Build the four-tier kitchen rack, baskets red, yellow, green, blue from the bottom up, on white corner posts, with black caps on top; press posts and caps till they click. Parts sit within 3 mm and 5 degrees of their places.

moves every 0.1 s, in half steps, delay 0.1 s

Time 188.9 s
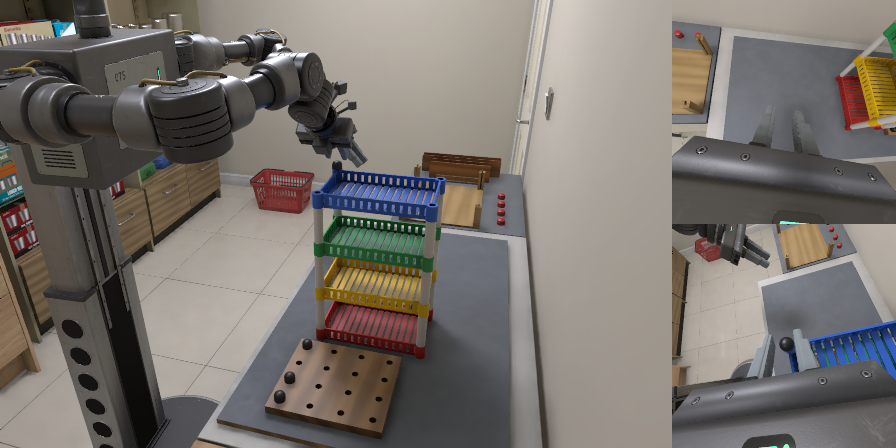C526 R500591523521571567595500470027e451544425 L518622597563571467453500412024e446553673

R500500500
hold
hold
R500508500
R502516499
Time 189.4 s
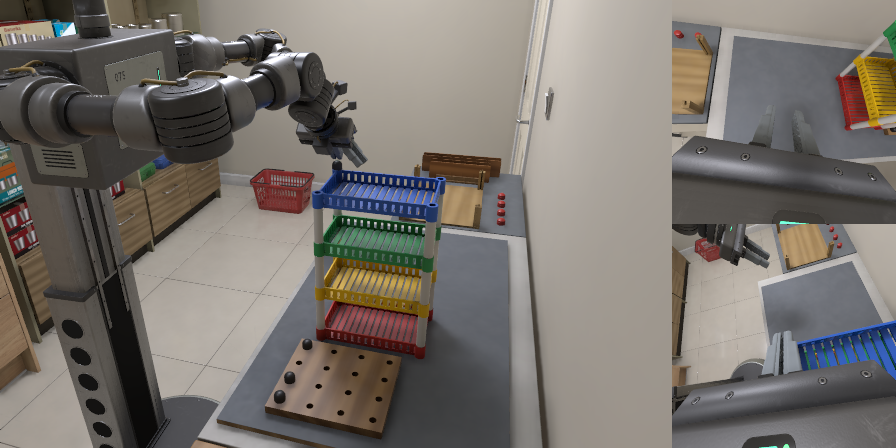C526 R500591523521571567595500470002e451544425 L518622597563571467453500412024e446553673

R502526499
R502534496498500504500
R504544495
R507552496496500508500
R506554494
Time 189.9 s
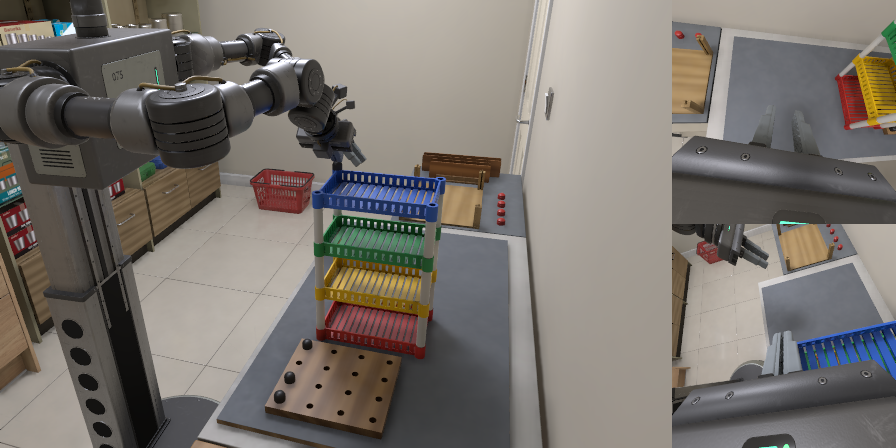C526 R500593524521569569595500470002e451546425 L517622597563571467453500412024e446553673

R506554494
hold
hold
hold
R501540497492500506500
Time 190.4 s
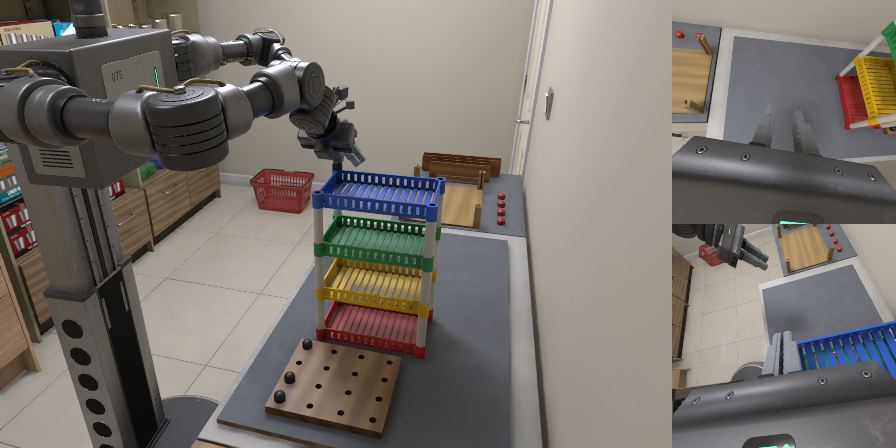C526 R501593523521569570595501470002e450547425 L517622597563571467453500412024e446553673

R499526498491500504500
R499500498492500503500
R496478498496502501536
R479468487497504499500
R457474471499506498500
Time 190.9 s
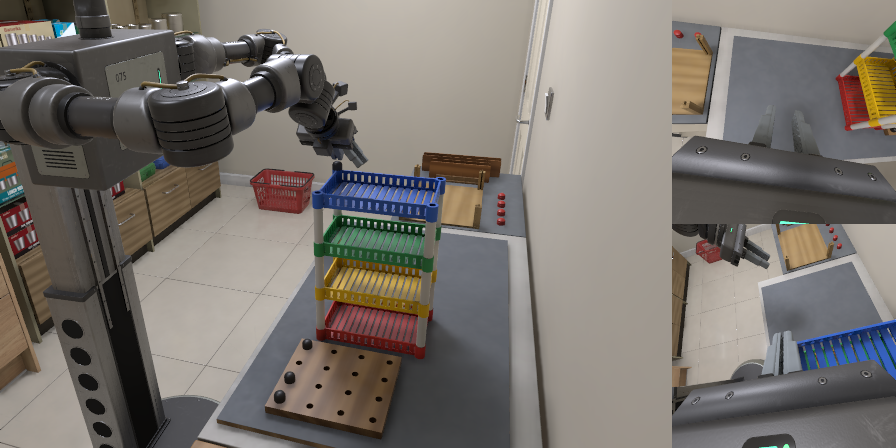C526 R500590523522570568595501469002e450545425 L519623597562571467453500412024e446553673

R430486453499510498500
R414500437500516500500e449500421
R419520429500518500500e443506418
R430542429501520502500e443524430
R449570435499522503500
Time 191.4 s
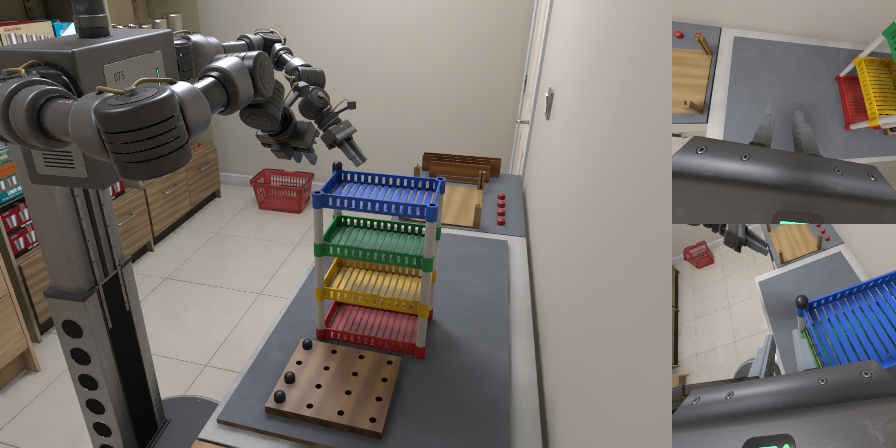C526 R482590509531570564591499458032e440544409 L518622597563571467453500412024e446553674

R468590442499526503500
R484602448500528500500
R492606452500530500500
R502610456500528500500
R507610459500526500500e462580487
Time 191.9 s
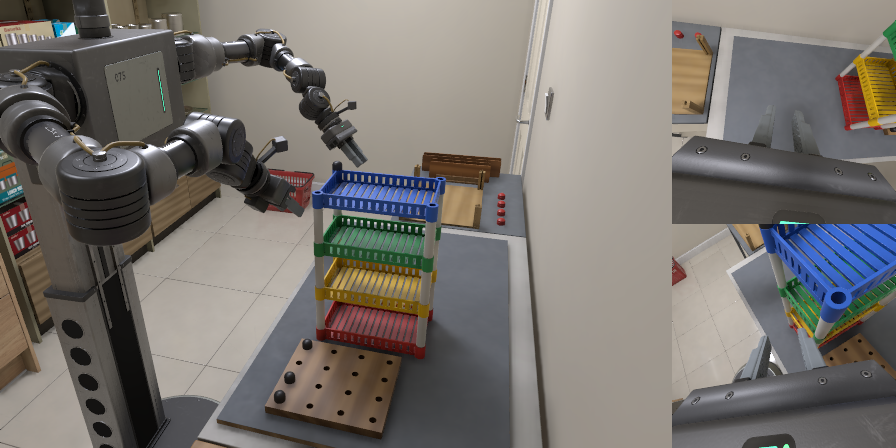C526 R476614495544571555578500437038e429560397 L518622597563571467453500412024e446553674

R510612462500524500500
R512610463500524500500
R510612462500524500500
R510610462499522498500
R510612462499520498500
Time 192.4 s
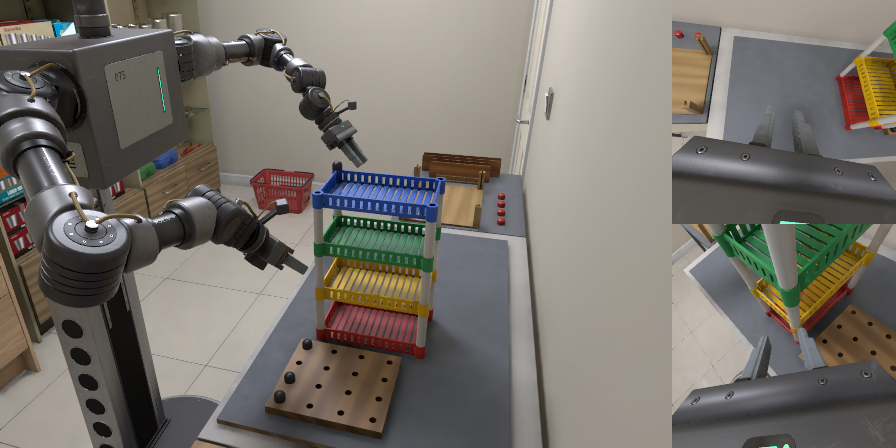C526 R479643485555571544562500422038e418581395 L518622597563571467453500412024e446553673

R512608463499520498500e461564510
R511604466502518499500e467556512
R510592472502514499500
R507568478500510500500
R504542488499506498500
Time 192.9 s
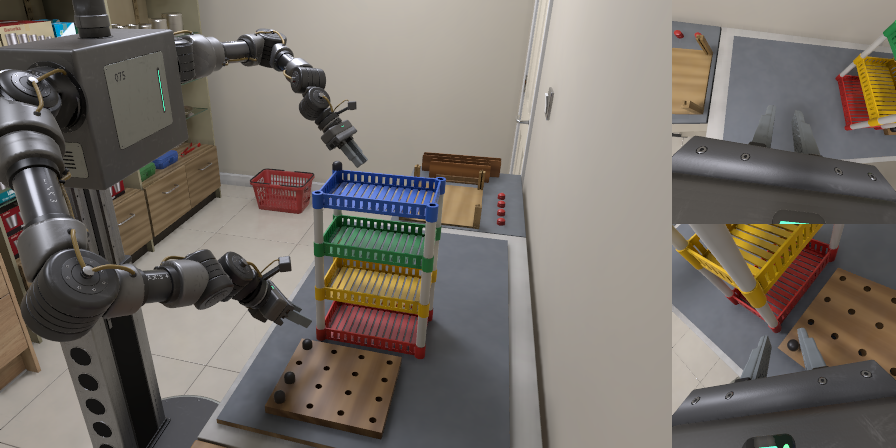C526 R481669476561571535550500413038e409598398 L518622597563571467453500412024e446553673

R503518493
hold
hold
hold
R504508502
R506520506
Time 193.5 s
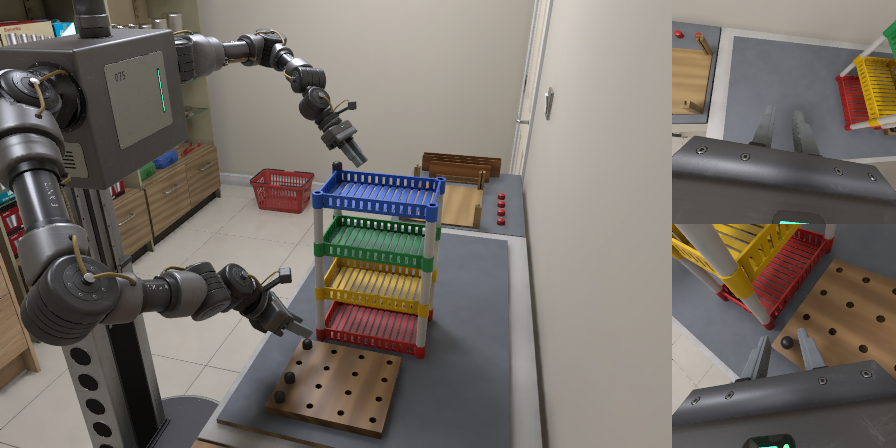C526 R482673475562571534549500413038e407601399 L518622597563571467453500412024e446553673

R510536508
R513546508
R509540506
R505530504
R500514500
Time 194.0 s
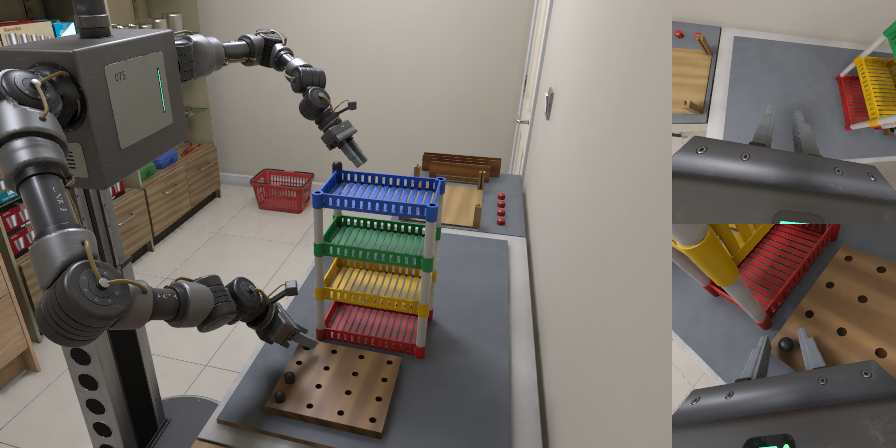C526 R484682476562571534549500413038e409605403 L518622597563571467453500412024e446553673

R499506498
hold
R500500500500500500462
hold
hold
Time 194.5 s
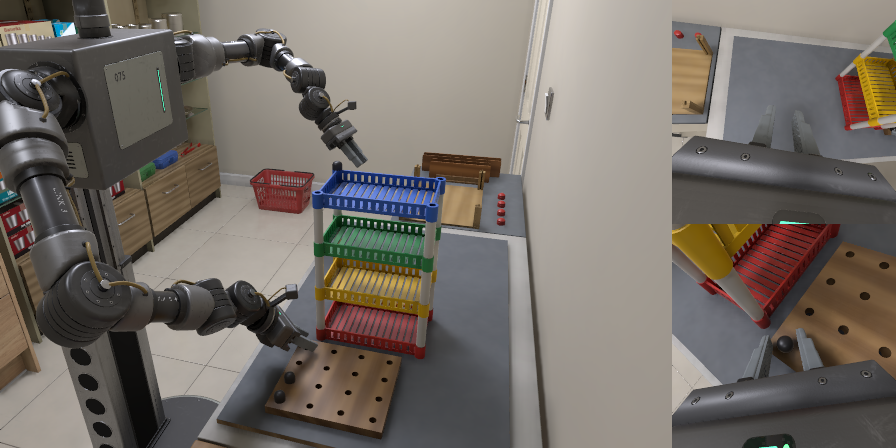C526 R484683476562571534549500413027e408606404 L518622597563571467453500412024e446553673

hold
R500496500
R500486500
R500470500
R500448500
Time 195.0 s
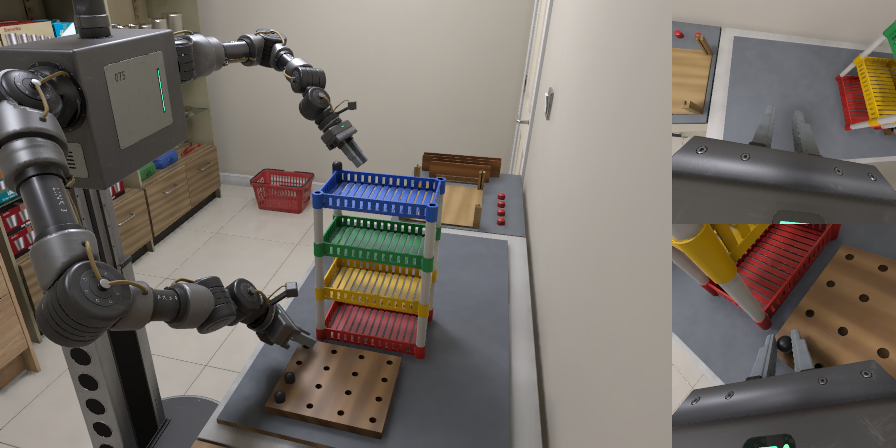C526 R484682477562571534549500413021e409606404 L518622597563571467453500412024e446553673

R500428500
R500408500
R500396500
R500386500e524432472
R500384500501500502500
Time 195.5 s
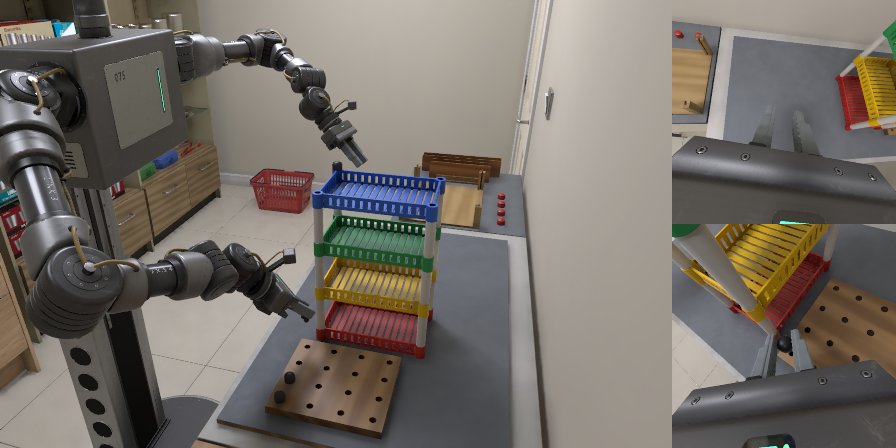C526 R484660476562571534548499413021e410597398 L518622597563571467453500412024e446553673

R500382500
R502382499
R500384500
R501382502
R501384502e539400500
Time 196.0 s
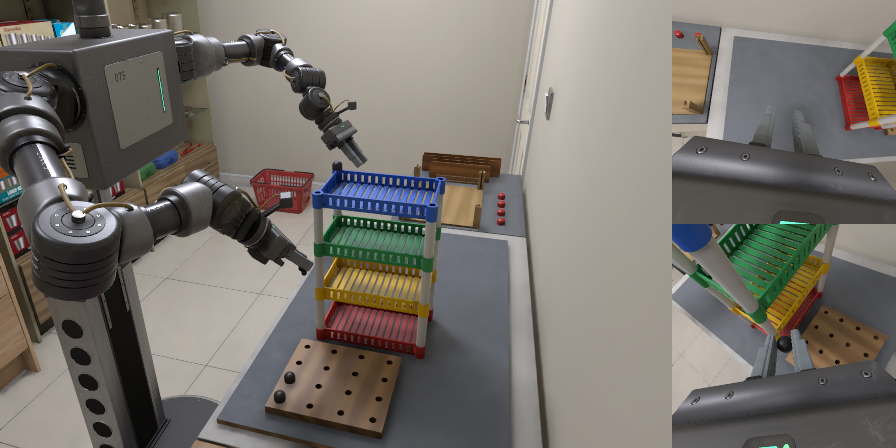C526 R484630476562570534548500412021e417577393 L518622597563571467453500412024e446553673

R501384502
R501384502
R505382504
R524390510
R547404519500502500500
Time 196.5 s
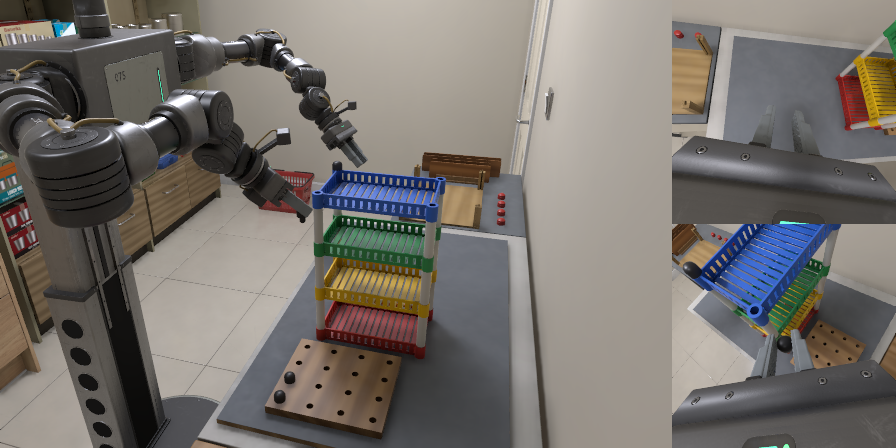C526 R485600477562571534548500412021e425552393 L518622597563571467453500412024e446553673

R573432530
R594458540500504500500e555464557
R607482544500504500500e563486569
R609494545499504498500e558496569
R608502546499506498500
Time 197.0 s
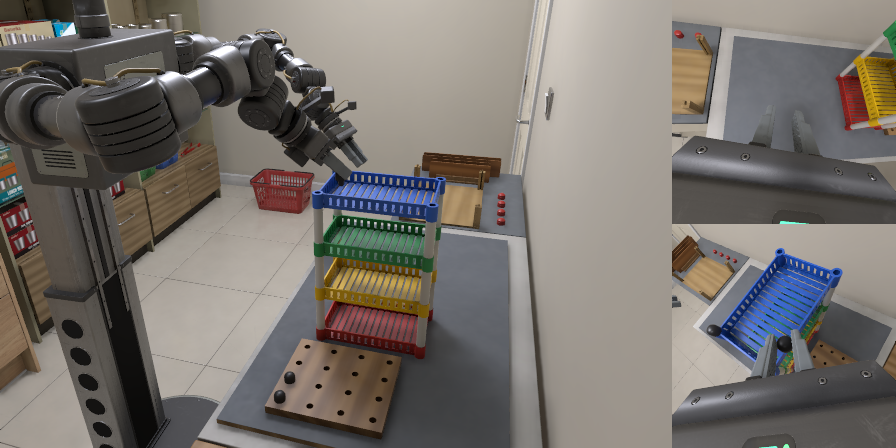C526 R507587486562571533546500411021e437540406 L518623597563571467453500411024e446553673

R609500545
R608500546502504499500
R607502544502506499500
R609502545
R608502543499504498500
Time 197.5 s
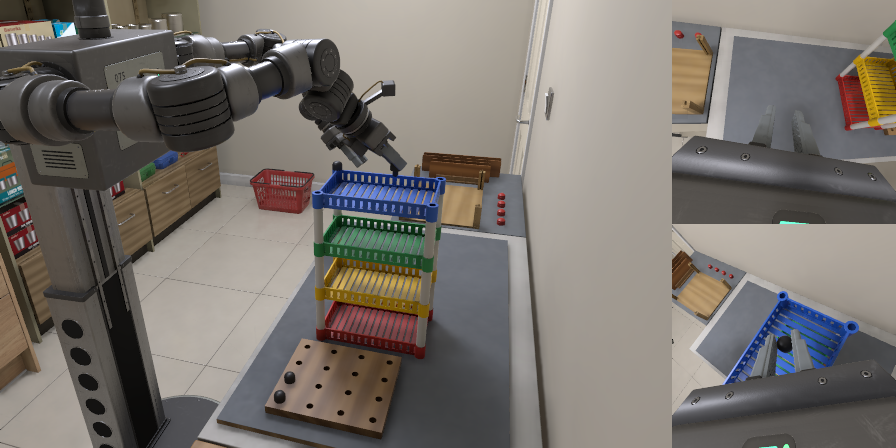C526 R534587498563571530542501409021e451540427 L518622597563571467453500411024e446553673

R603500542499504498500
R591502538
R563506525499504496500
R535510513
R516508502
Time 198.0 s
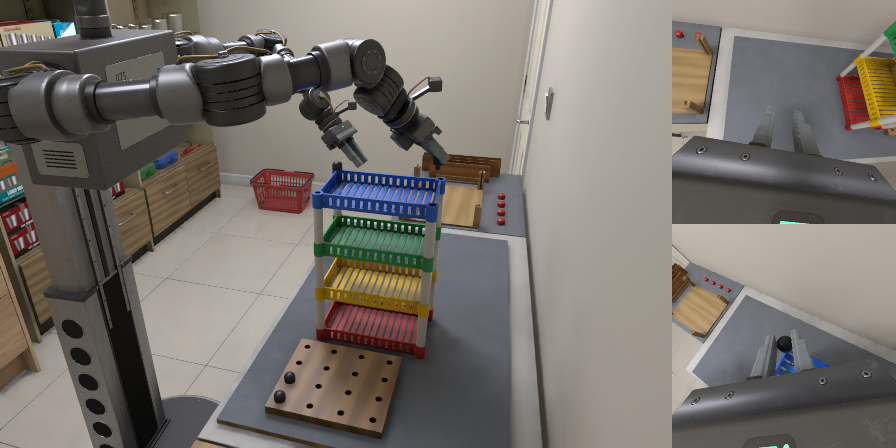C526 R556588507565571528540500408021e459540453 L518623598563571467453500411024e446553673

R504504495500500500500
hold
hold
hold
hold
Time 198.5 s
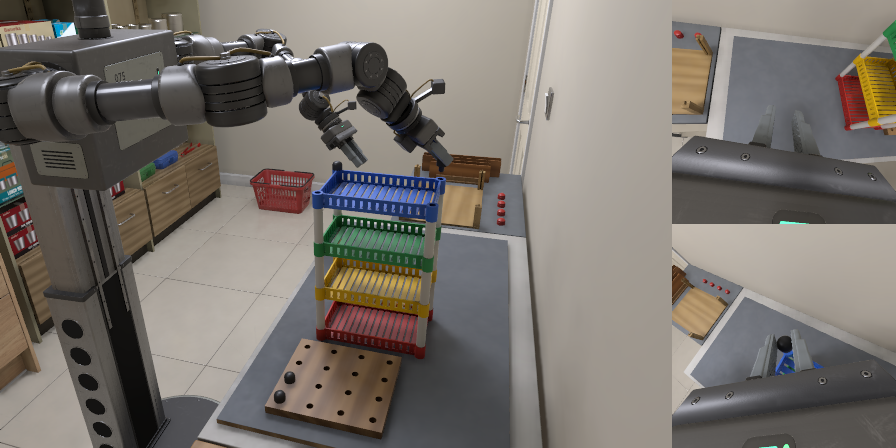C526 R557588507565571528540500408021e459540455 L518622597563571467453500412024e446553673

R500506500
R500512500
R500520500
R500524500
R500524500
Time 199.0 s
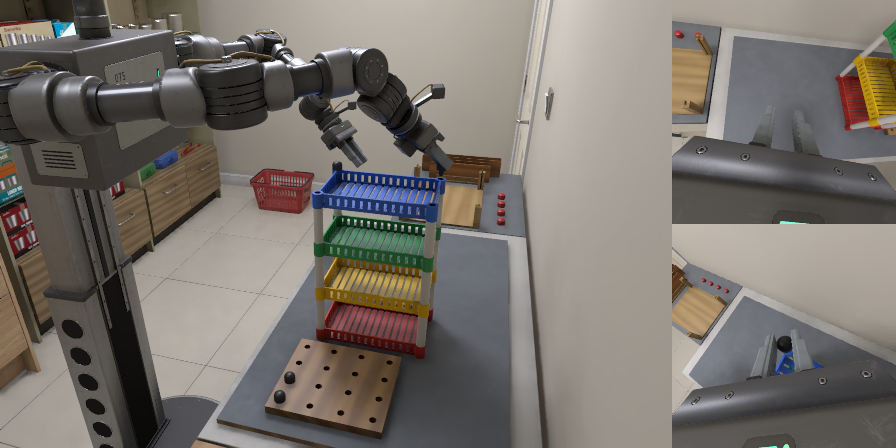C526 R557591507565571528540500408021e459542455 L518622597563571467453500412024e446553674

R500522500
R500520500
R499516498
hold
hold
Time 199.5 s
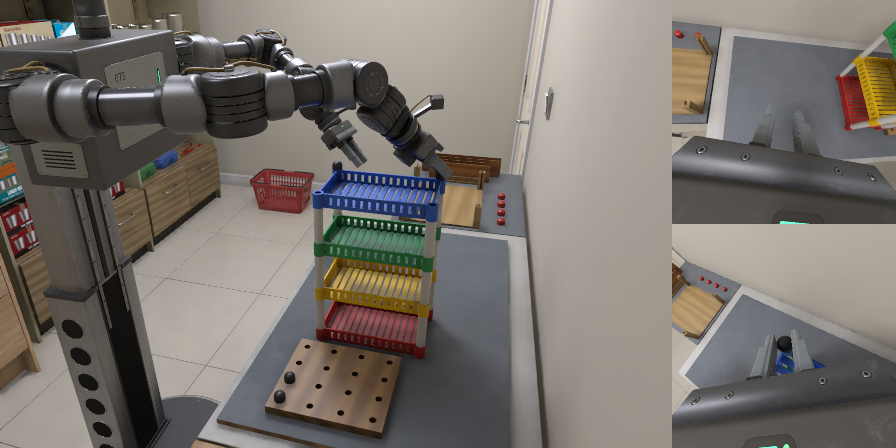C526 R557596507565570528540500408021e460545455 L518622597563571467453500412024e446553674

R502506499499500503500
hold
hold
hold
R500506500498500501510
R500506500498500501506
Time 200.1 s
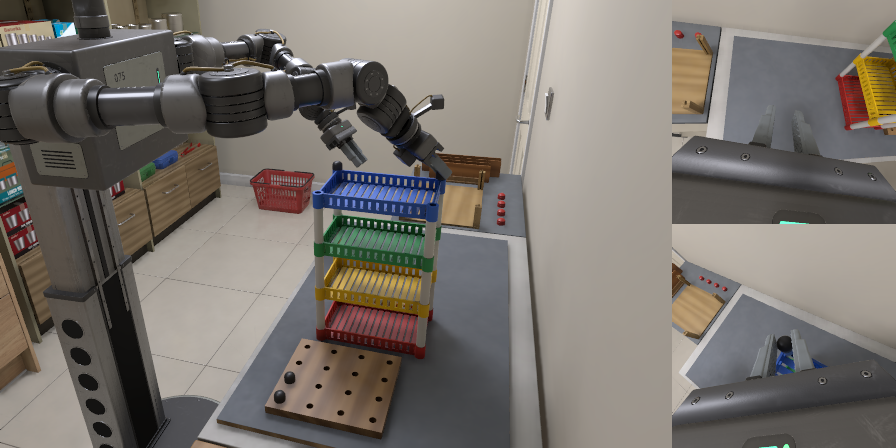C526 R557596507565571528540500408021e460545455 L518622597563571467453500412024e446553674

hold
hold
R499492498
R496482498
R493474497502500499500
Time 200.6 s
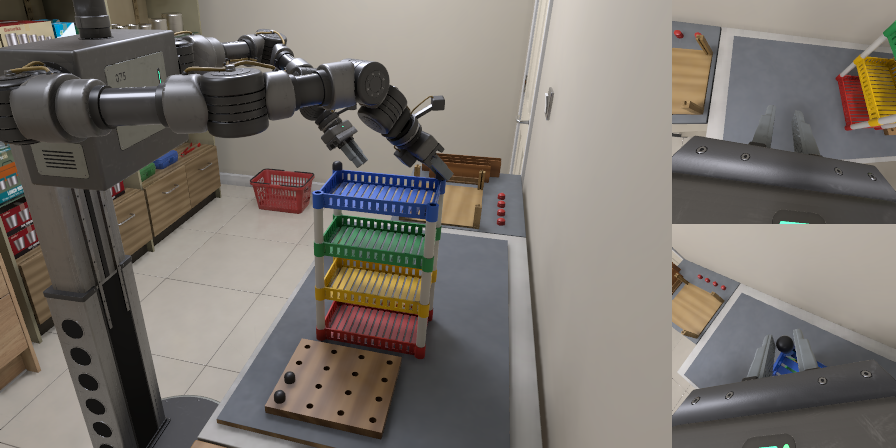C526 R557596507564571528540500408027e460545456 L518623597563571467453500412024e446553673

R494472499
R496478498
hold
R500498500
hold
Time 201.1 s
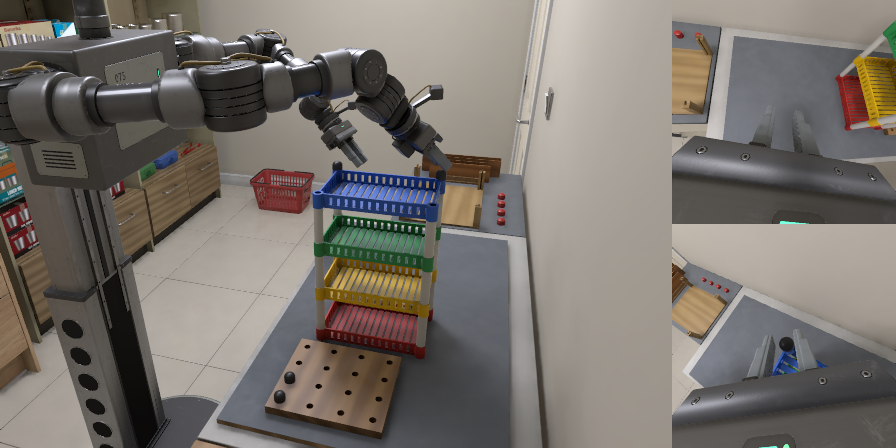C526 R556591507565571528540500408027e459542454 L518622597563571467453500412024e446553674

R500500500500500500479
hold
hold
hold
hold
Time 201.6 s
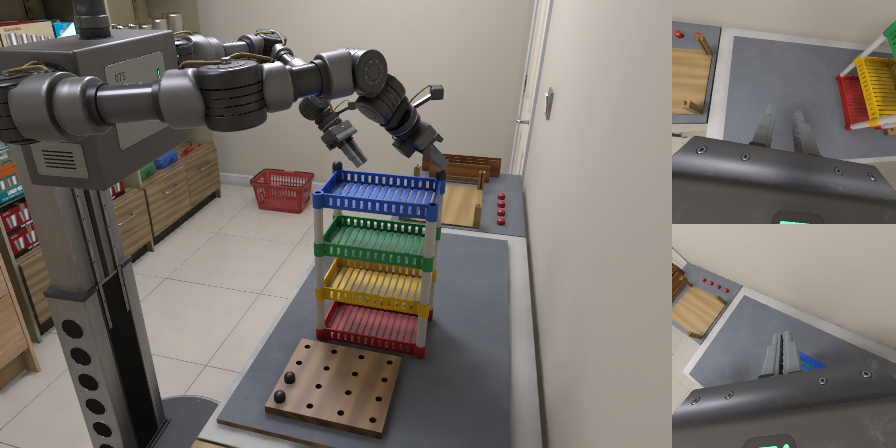C526 R556591507565571528540500408002e459542454 L518622597563571467453500412024e446553674

hold
R500504500
R500512500
R501522497498500501500
R502532496499500503500
R504544495499500506500
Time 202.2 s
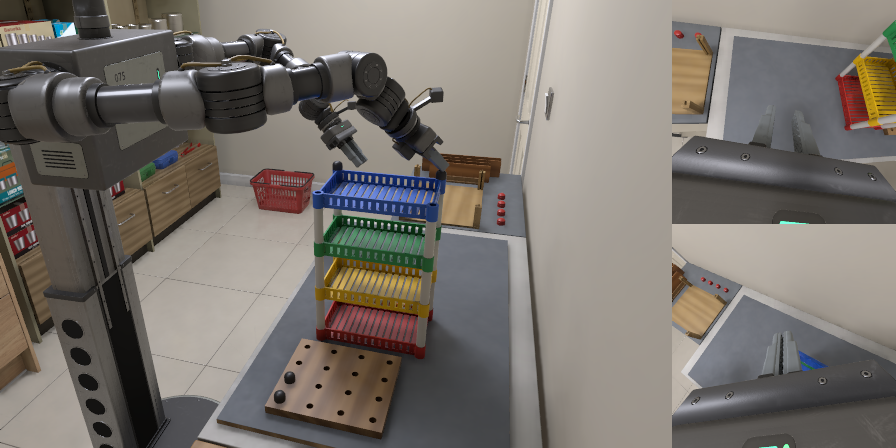C526 R556592507565571528540500408002e459543454 L518622597563571467453500412024e446553674

R507556493498500508500
R507560493
R506562494
hold
hold
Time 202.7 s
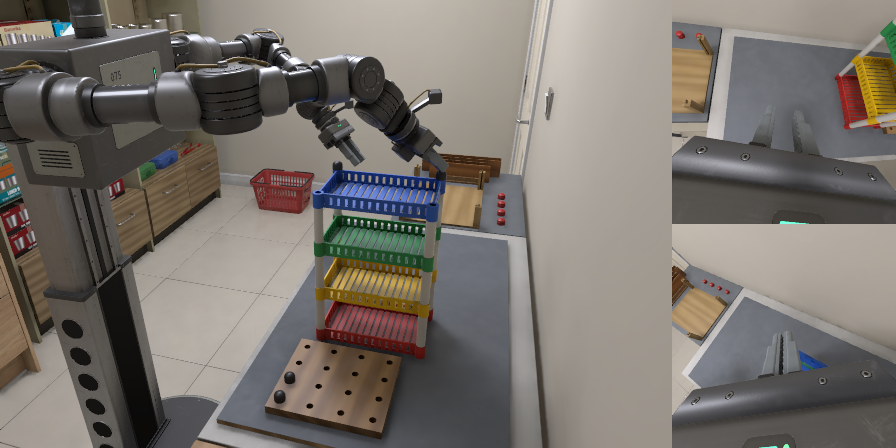C526 R556593507566569529540501408002e460544455 L516622598563570467453501412024e446553673

hold
R505548497
R503534498495500511500
R503506501497500507500
R499482498498500504536
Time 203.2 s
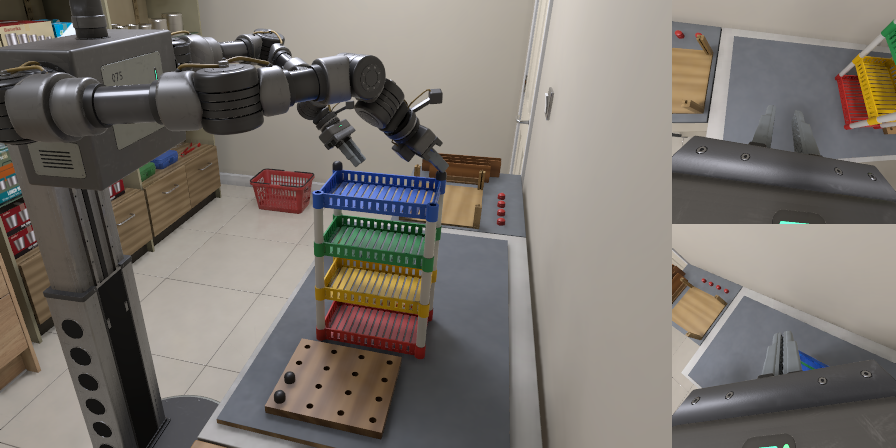C526 R556593507565570528540500408002e459544455 L517622598563571467453500412024e446553673

R487470487498500501500
R468468471499502498500
R444480446500504500500
R430492424500506500500
R425500410501506502500
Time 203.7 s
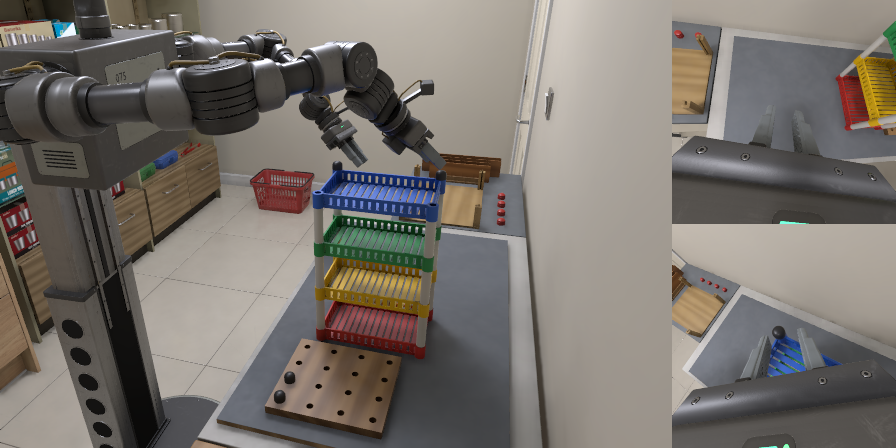C526 R549587500566571527538500407038e457541444 L518622598563571467453500412024e446553674

R425506410501506502500
R423512414501506502500
R418520420500508500500
R415530427500508500500
R415542434500508500500
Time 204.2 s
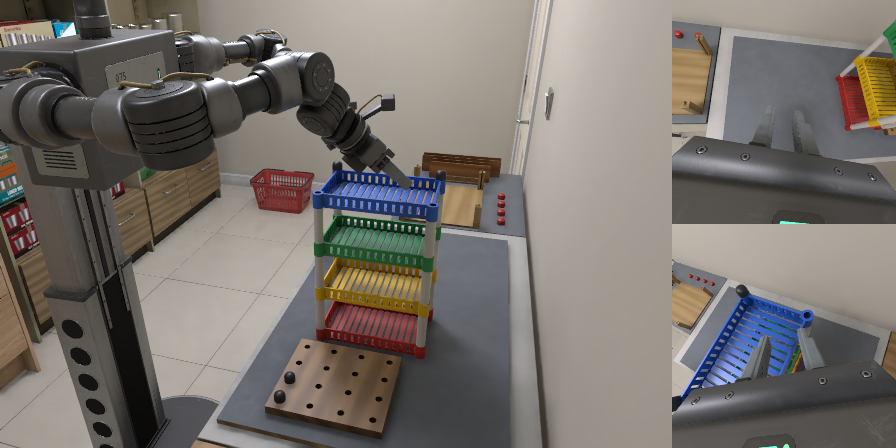C526 R529590478567570522532500405038e445543416 L518622597562571467453500412024e446553674

R418558439501508502500
R422570444499510503500e449536438
R426578454499510503500e451540449
R428580461500510500500e451542456
R428588469500510500500
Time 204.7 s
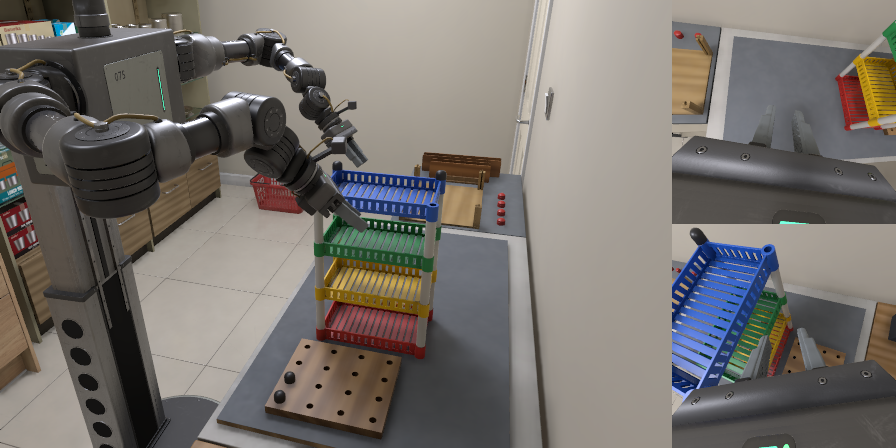C526 R509606463569571517524500403038e432552399 L518622597562571467453500412024e446553673

R431590472500510500500
R433590475500508500500
R434592474500508500500
R436592476500508500500
R434594477500508500500
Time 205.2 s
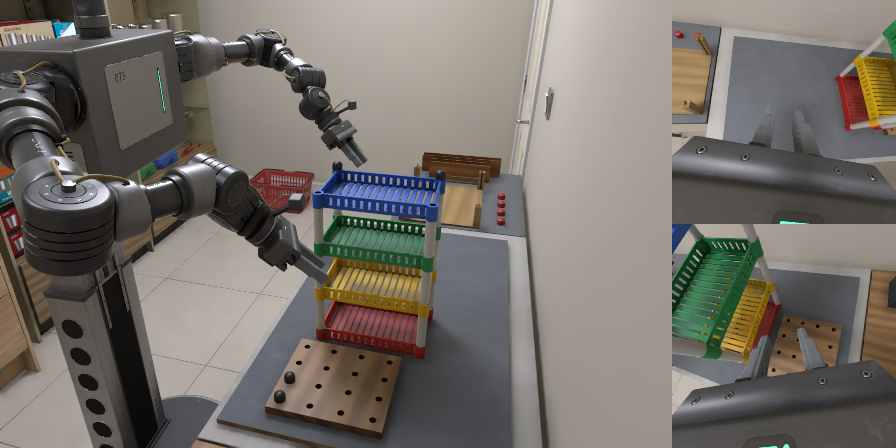C526 R492629456570571511516500401038e419567391 L518622597563571467453500412024e446553674

R437594477500508500500
R439598478500508500500e428564486
R450600483500508500500
R461602485500508500500
R473602489500506500500
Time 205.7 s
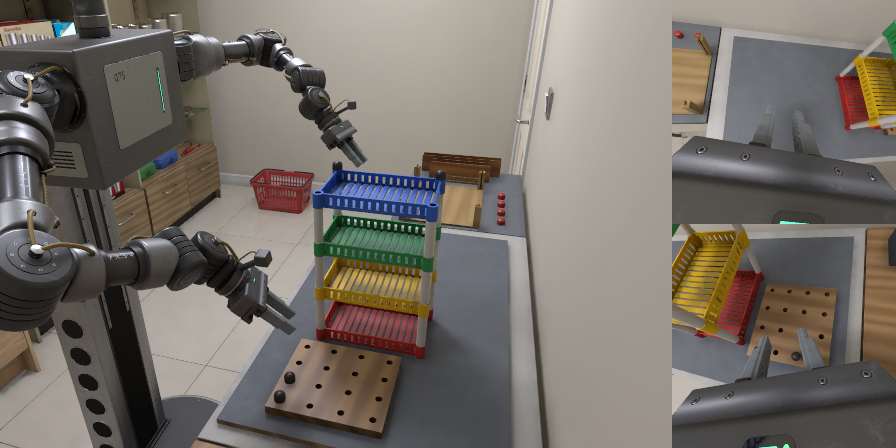C526 R477654451570571506509500400038e402584387 L518622597563571467453500412024e446553674

R486592493502506499500
R493570497
R500544500
R503518501
R501506502
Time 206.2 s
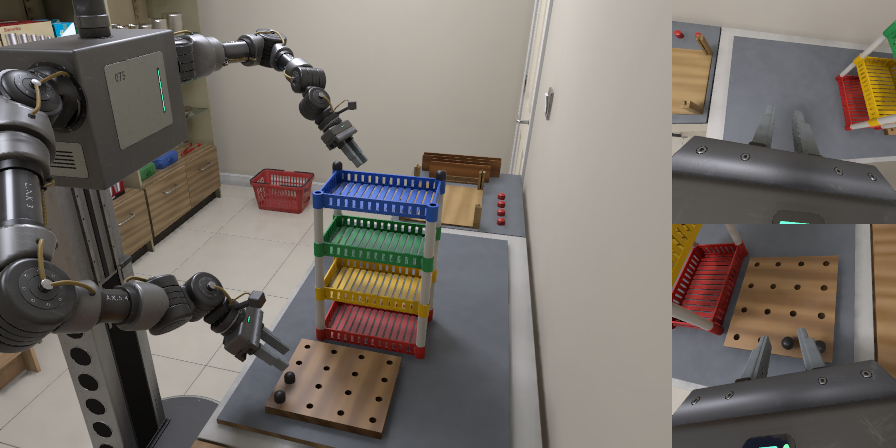C526 R474673449570571504505500400038e396597391 L518622597563571467453500412024e446553673

R500500500
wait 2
R503508501
R507520500
R513536501
R514544500
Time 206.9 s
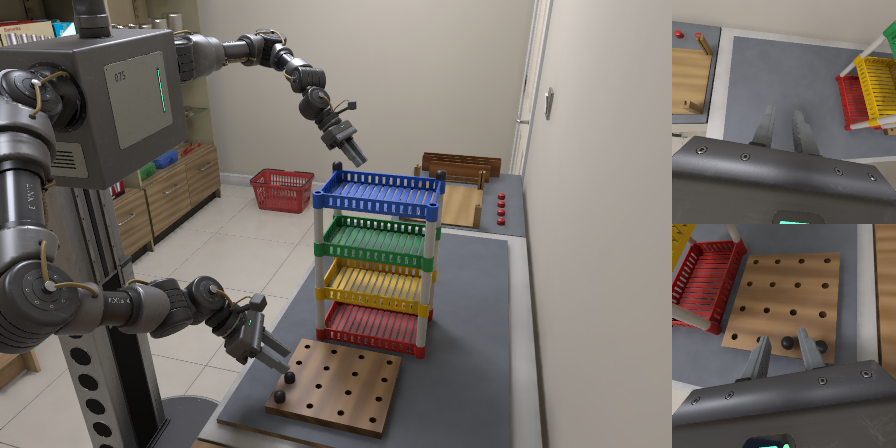C526 R475675450570571504505500400038e396599392 L518622597563571467453500412024e446553673

R510540501
R504530499
R501516502
hold
hold
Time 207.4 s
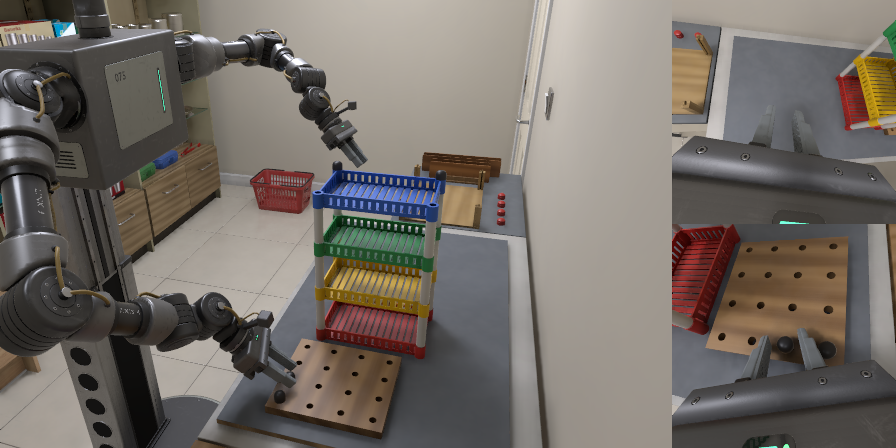C526 R477683450570571504505500400038e398603396 L518622597563571467453500412024e446553673

R499498498497502499462
hold
R500500500500500500500
hold
hold
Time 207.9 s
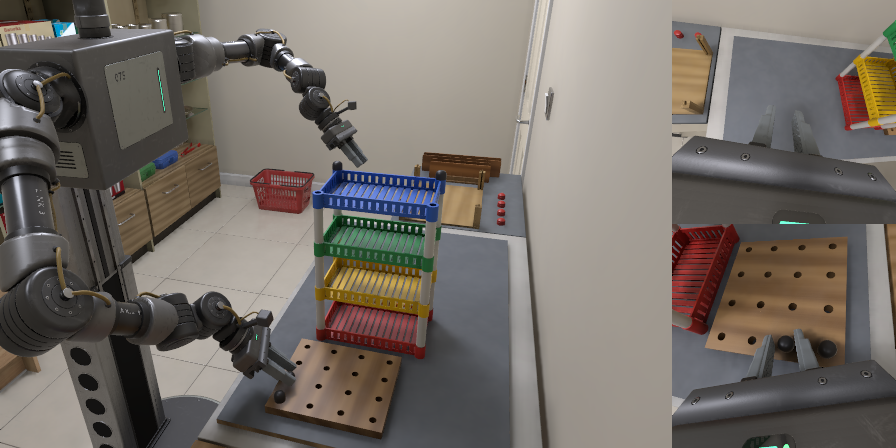C526 R477683450571571503505500400022e398603396 L518622597563571467453500412024e446553673

hold
R500498500
R500486500
R500470500
R503448501e507470481
R511430502500498500500
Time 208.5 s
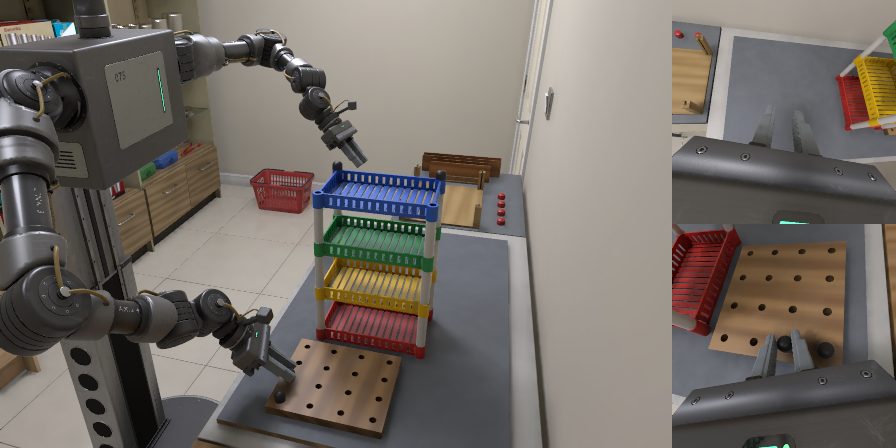C526 R477681450571571503505500400021e398602395 L518622597563571467453500412024e446553673

R534418508500494500500
R558416514500488500500
R572414517500484500500
R574412518501484502500
R577408518501482502500
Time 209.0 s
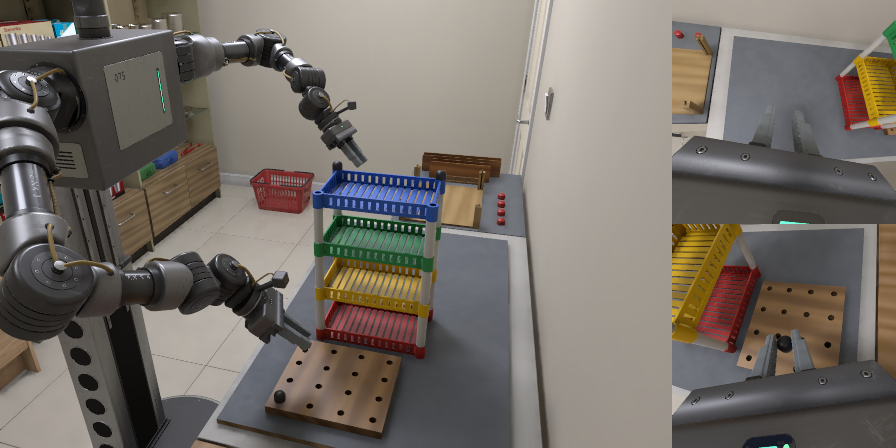C526 R487661452571570508512500401021e405591391 L518622597563571467453500412024e446553674

R574410518500482500500
R573410519498480501500e559438513
R573410519498480501500e559436516
R574412518500480500500e554440519
R574412518500480500500
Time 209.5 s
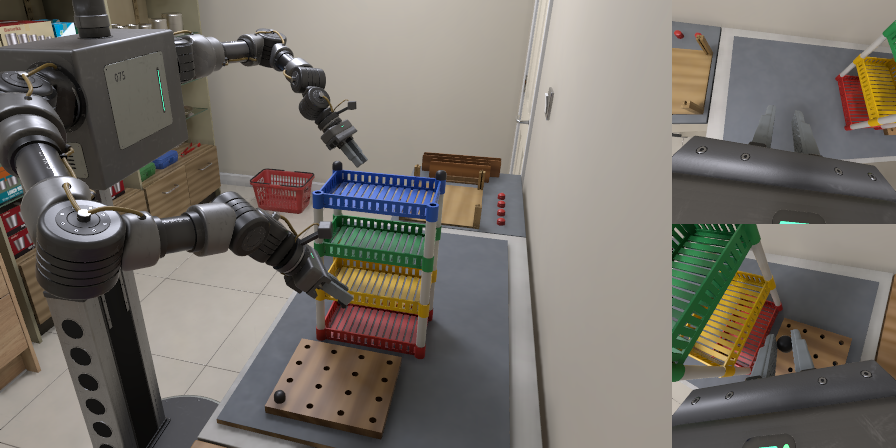C526 R507637457568571520528500404021e420576394 L518622597563571467453500412024e446553673

R574410518500478500500
R573412519500480500500
R573410519500480500500
R573410519500478500500
R574410520500478500500
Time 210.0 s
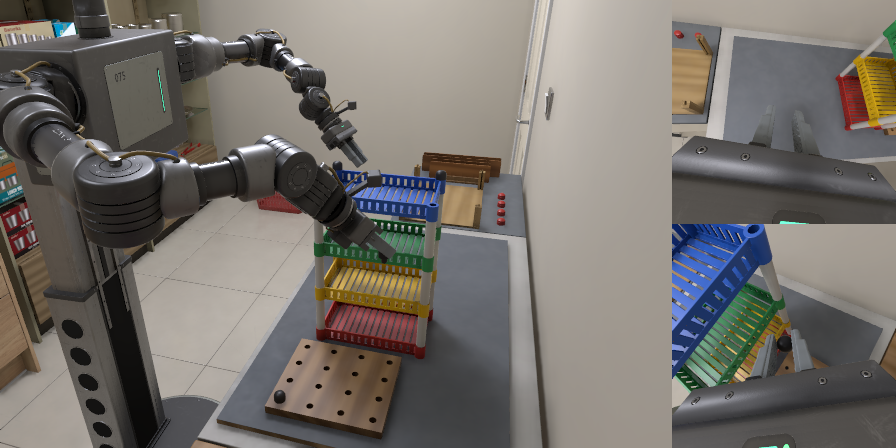C526 R526615462563571532545500411021e433562402 L518622597563571467453500412024e446553673

R572412521500478500500
R569414524499480498500
R563420525499484498500
R546438529499490498500
R527462530500496500500
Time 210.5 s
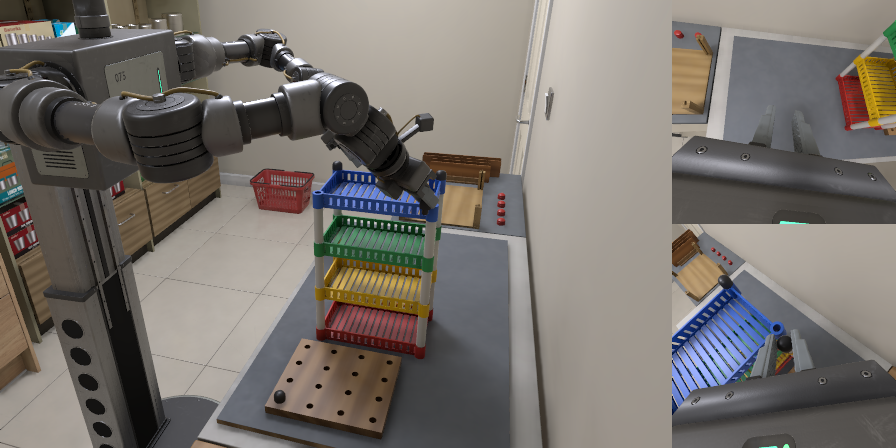C526 R544592468556571543561500421021e446546418 L518622597563571467453500411024e446553673

R511488527500498500500
R500504522500498500500
R498508511
hold
hold
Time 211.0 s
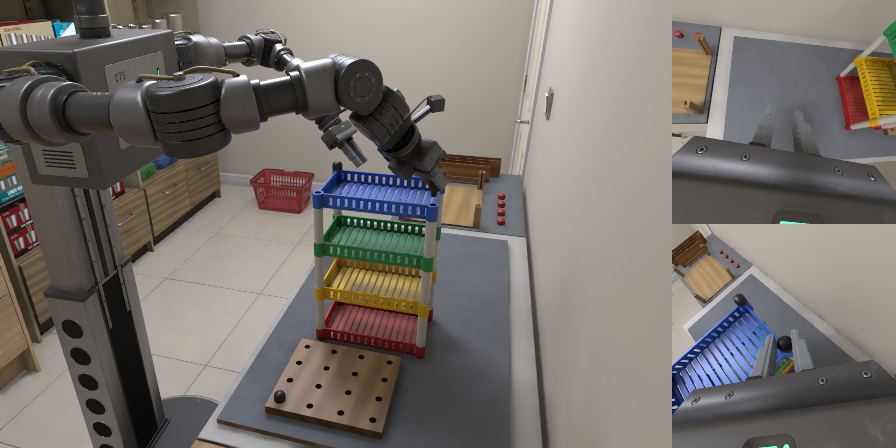C526 R547588474555571545564500423021e450543425 L518622597563571467453500412024e446553673

R498500501
hold
R500502500
R499508498
R499514498
